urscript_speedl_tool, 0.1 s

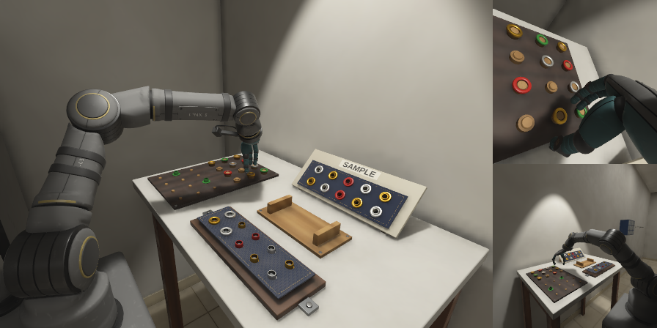R 9 312 752, 0 100 -1, 24 1 97, 53, tips 13 7 104, 17 72 105, 3 72 105. Base. Camera 359, 0 38 93, 100 0 0

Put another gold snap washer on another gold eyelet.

speedl(in_tool([0.001, 0.010, 0.015, 0.00, 0.00, 0.00]), a=5)
rq_move(87)
set_thumb([0.000, 0.000, 0.000])
set_index([0.000, 0.000, 0.000])
set_middle([0.000, 0.000, 0.000])
set_base([0.000, 0.000, 0.00])
